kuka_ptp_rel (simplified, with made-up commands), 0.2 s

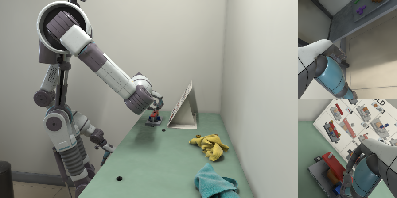R joints 52 9 -81 103 7 -93 79, 523 213 862, 3 0 -100, 100 5 3, 9, tips 25 36 133, 28 76 136, 8 56 79. L joints -25 13 -5 88 -19 -23 26, 217 303 445, -6 16 -99, -100 -1 6, 119, tips 22 14 152, 30 -130 154, 6 -130 154. Torso joints 564. Camera 182 -1447 1281, 17 97 -20, 98 -18 0

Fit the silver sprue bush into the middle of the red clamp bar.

R: PTP_REL {A1 0.09, A2 -0.09, A3 -0.28, A4 -0.05, A5 -0.36, A6 -0.32, A7 -0.04}
R: GRIP(0.0)
